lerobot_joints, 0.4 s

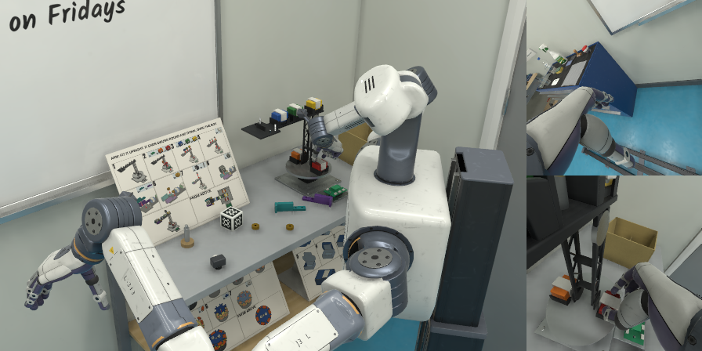R joints 48 112 -83 104 47 -67 154, 254 -756 118, 32 -29 -90, -63 -78 3, 16, tips 17 25 124, 15 67 125, 7 45 62, -10 43 56, -22 42 51. L joints 80 55 -52 100 65 -91 36, 599 309 332, 0 0 -100, -100 0 0, 96, tips 15 12 123, 21 -106 124, 4 -106 125, -13 -107 122, -28 -104 102. Torso joints 629. Base. Camera 121 1047 1039, 16 -86 -48, -98 -19 1
{"right_j1.pos": 48.0, "right_j2.pos": 112.3, "right_j3.pos": -82.9, "right_j4.pos": 104.4, "right_j5.pos": 47.4, "right_j6.pos": -66.9, "right_j7.pos": 153.7, "right_grip.pos": 17, "right_thumb_x.pos": 16.8, "right_thumb_y.pos": 25.3, "right_thumb_z.pos": 123.6, "right_index_x.pos": 15.2, "right_index_y.pos": 67.4, "right_index_z.pos": 125.2, "right_middle_x.pos": 6.9, "right_middle_y.pos": 45.1, "right_middle_z.pos": 62.4, "right_ring_x.pos": -10.0, "right_ring_y.pos": 43.3, "right_ring_z.pos": 55.5, "right_little_x.pos": -22.1, "right_little_y.pos": 42.2, "right_little_z.pos": 50.7, "left_j1.pos": 80.2, "left_j2.pos": 55.3, "left_j3.pos": -52.3, "left_j4.pos": 99.6, "left_j5.pos": 65.3, "left_j6.pos": -90.8, "left_j7.pos": 35.6, "left_grip.pos": 100, "left_thumb_x.pos": 15.1, "left_thumb_y.pos": 12.0, "left_thumb_z.pos": 123.1, "left_index_x.pos": 21.1, "left_index_y.pos": -105.6, "left_index_z.pos": 124.2, "left_middle_x.pos": 4.0, "left_middle_y.pos": -106.2, "left_middle_z.pos": 125.3, "left_ring_x.pos": -12.5, "left_ring_y.pos": -106.9, "left_ring_z.pos": 121.5, "left_little_x.pos": -28.1, "left_little_y.pos": -104.4, "left_little_z.pos": 102.2, "t1.pos": 629.3, "forward.pos": 0.0, "left.pos": 0.0, "turn_left.pos": 0.0}

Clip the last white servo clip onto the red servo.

{"right_j1.pos": 48.2, "right_j2.pos": 111.7, "right_j3.pos": -80.8, "right_j4.pos": 106.6, "right_j5.pos": 47.7, "right_j6.pos": -70.4, "right_j7.pos": 154.1, "right_grip.pos": 17, "right_thumb_x.pos": 16.0, "right_thumb_y.pos": 24.5, "right_thumb_z.pos": 124.6, "right_index_x.pos": 15.2, "right_index_y.pos": 68.1, "right_index_z.pos": 125.2, "right_middle_x.pos": 5.9, "right_middle_y.pos": 43.4, "right_middle_z.pos": 71.7, "right_ring_x.pos": -9.9, "right_ring_y.pos": 40.8, "right_ring_z.pos": 62.7, "right_little_x.pos": -21.2, "right_little_y.pos": 40.1, "right_little_z.pos": 56.6, "left_j1.pos": 80.3, "left_j2.pos": 55.3, "left_j3.pos": -52.3, "left_j4.pos": 99.7, "left_j5.pos": 65.3, "left_j6.pos": -90.9, "left_j7.pos": 35.6, "left_grip.pos": 100, "left_thumb_x.pos": 15.0, "left_thumb_y.pos": 12.0, "left_thumb_z.pos": 123.1, "left_index_x.pos": 21.1, "left_index_y.pos": -105.6, "left_index_z.pos": 124.2, "left_middle_x.pos": 4.0, "left_middle_y.pos": -106.2, "left_middle_z.pos": 125.3, "left_ring_x.pos": -12.6, "left_ring_y.pos": -106.9, "left_ring_z.pos": 121.5, "left_little_x.pos": -28.2, "left_little_y.pos": -104.4, "left_little_z.pos": 102.2, "t1.pos": 629.3, "forward.pos": 0.0, "left.pos": 0.0, "turn_left.pos": 0.0}
